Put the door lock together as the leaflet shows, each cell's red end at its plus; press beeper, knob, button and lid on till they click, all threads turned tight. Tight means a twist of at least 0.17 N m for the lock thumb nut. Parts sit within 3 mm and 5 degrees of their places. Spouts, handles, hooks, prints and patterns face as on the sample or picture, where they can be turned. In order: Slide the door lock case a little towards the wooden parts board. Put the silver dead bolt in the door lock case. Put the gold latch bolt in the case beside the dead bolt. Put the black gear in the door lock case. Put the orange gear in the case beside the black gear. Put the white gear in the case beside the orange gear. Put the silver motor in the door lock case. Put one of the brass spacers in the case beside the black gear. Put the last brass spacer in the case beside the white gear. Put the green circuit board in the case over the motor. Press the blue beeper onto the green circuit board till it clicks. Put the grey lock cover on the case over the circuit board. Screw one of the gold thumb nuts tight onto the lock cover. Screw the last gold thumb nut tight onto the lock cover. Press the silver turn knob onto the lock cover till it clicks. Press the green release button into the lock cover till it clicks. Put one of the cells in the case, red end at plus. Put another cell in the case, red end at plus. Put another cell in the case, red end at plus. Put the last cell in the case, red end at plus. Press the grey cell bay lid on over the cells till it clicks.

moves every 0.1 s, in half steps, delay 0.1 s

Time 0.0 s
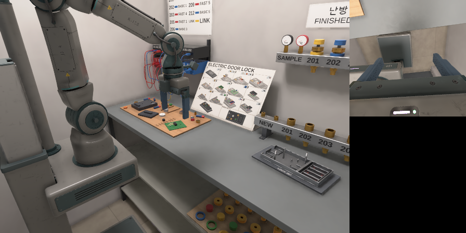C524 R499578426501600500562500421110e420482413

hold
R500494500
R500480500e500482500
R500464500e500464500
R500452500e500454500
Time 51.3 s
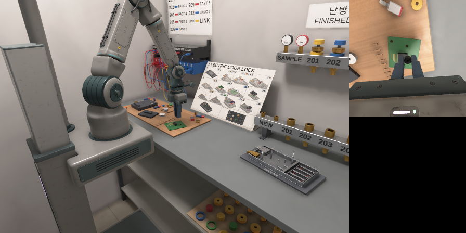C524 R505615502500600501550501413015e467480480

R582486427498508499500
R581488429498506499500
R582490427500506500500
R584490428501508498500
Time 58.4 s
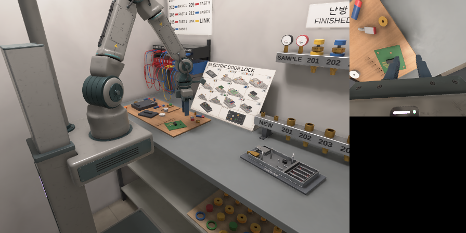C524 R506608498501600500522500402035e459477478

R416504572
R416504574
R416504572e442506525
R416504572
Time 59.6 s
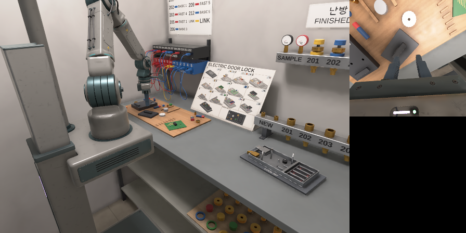C524 R452612545500600500519500402035e426485495

R416510572500502500500
R418512573e443538528
R418514573
R416516572
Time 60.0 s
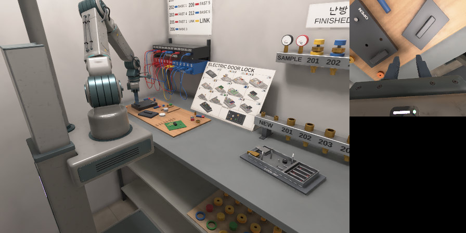C524 R434614560501600500518500402035e414493501

R416520572
R421524569502502501500
R430526562
R451526543
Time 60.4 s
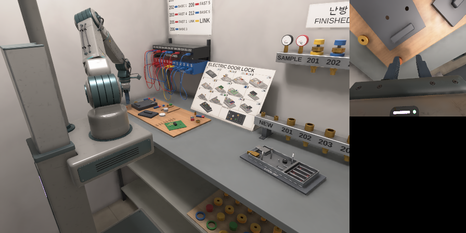C524 R418619575500600500517500401035e406504508

R471524524
R488514511
hold
hold
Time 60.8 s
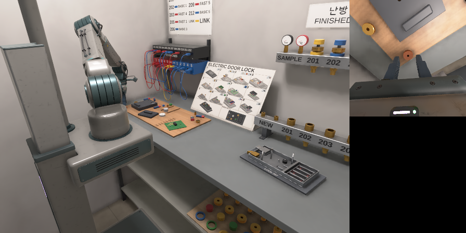C524 R414622578500600500517500401035e404508510

hold
hold
R503518499
R503534497502500501500
R503536497
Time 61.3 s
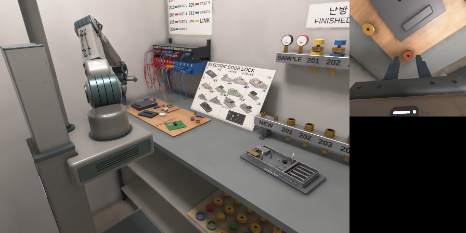C524 R414625578500600501517501401035e404510511

R503524499
R500512500
hold
R500500500
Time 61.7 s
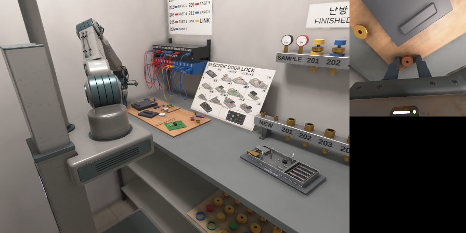C524 R414629578500600501517501401035e404511512

hold
R500500500500500500483
R500500500
hold
hold
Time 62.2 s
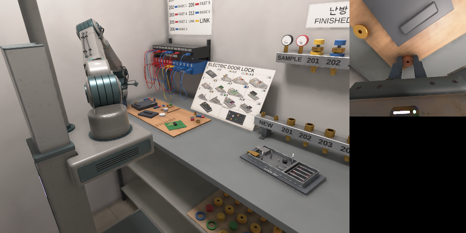C524 R414629578500600501517501401022e404511512

R503496499
R508480494
R518464485
R542456461500502500500
R568458440500504500500
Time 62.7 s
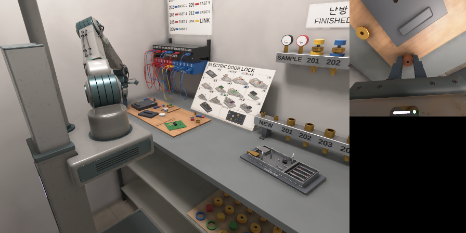C524 R417624575500600501517501401022e407505509

R584464426e538440466
R585472424500504500500
R583478424498504499500
R586480422498504499500
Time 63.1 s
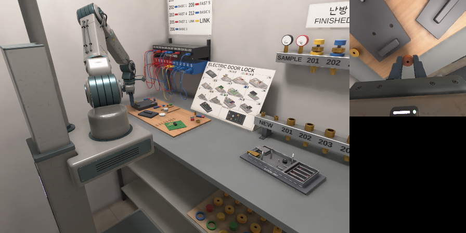C524 R434618560500600502514502401022e416493502

R588482423
R586484422500504500500
R585486424498504499500
R585488424498504499500
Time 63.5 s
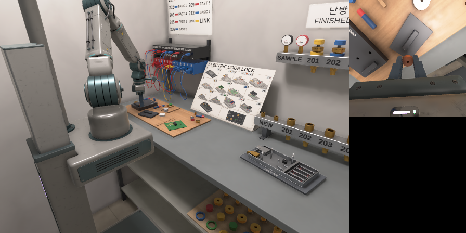C524 R452614544500600502512502401022e427485495

R587488425498504499500
R586488422500504500500
R586490422500504500500
R586490422
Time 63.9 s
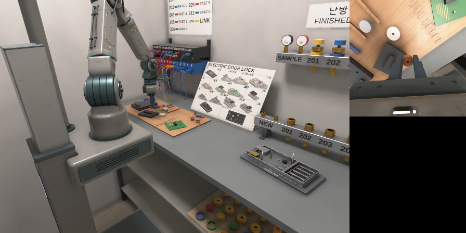C524 R468612530500600501509501400022e436481490

R587492425498504499500e547488477
R587492425e547492479
R585492424500504500500e550492476
R586492422500504500500
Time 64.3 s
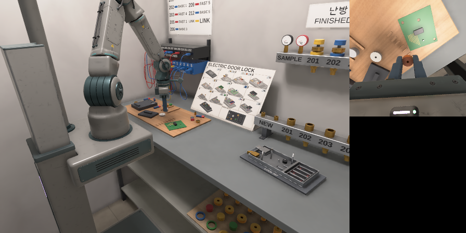C524 R488610512500600501507501400022e450477483

R588494423500504500500
R587496425498504499500
R587496425498504499500
R587494425500504500500
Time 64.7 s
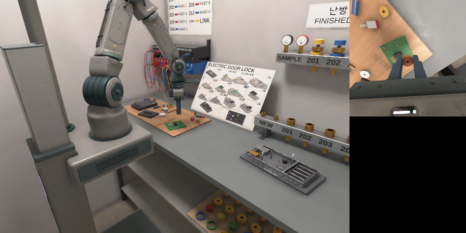C524 R507609495500600501504501400022e461477478

R587496425500504500500
R587496425500504500500
R585498424498504499500
R588498423499504497500
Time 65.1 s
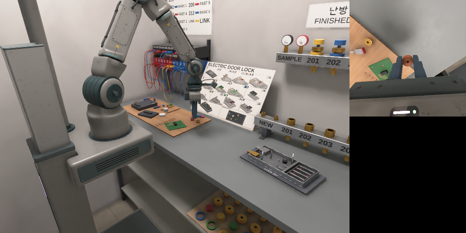C524 R525608479500600501501501400022e473479473

R588498423501504498500
R588498423500504500500e559524481
R587500425500504500500e558530483
R587500425e559532479
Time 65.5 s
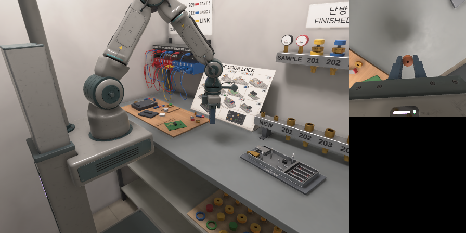C524 R541607464500600501498501400022e483483469

R587502425500504500500
R588502423
R587504425499504497500
R587504425499504497500
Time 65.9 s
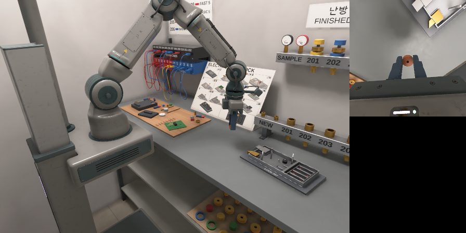C524 R562608446500600501496501400022e499492462

R587506425501504498500
R588510423500504500500
R588514423500504500500
R584518426499504497500
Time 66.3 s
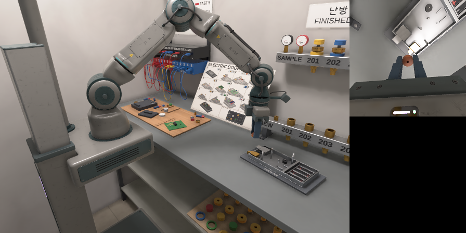C524 R580609430500600501493501400022e512504452

R570536438
R553554454501502498500
R531558476
R511548491
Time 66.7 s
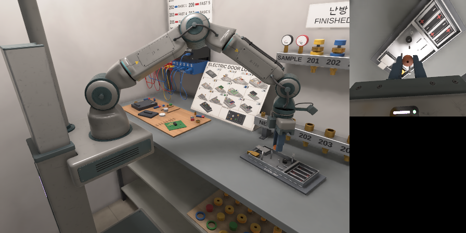C524 R593618418500600501491501400022e521518444

R500526500
hold
hold
hold
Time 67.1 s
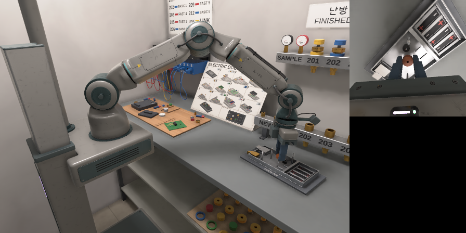C524 R594623418501600501491501400022e522520444

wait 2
R499500502
R501502503499500502500
R501506503
R500510500
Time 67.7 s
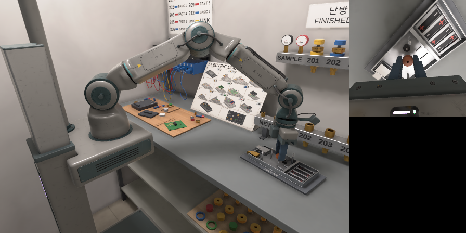C524 R594623418500600500491500400022e523520444

R500510500e502508507
R500510500
R500512500
R500512500
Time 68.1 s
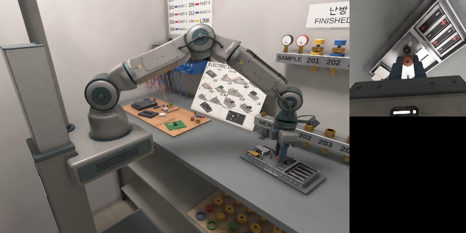C524 R594626418500600500491500400022e523522445

R500512500
hold
R500502500
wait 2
R500500500500500500510
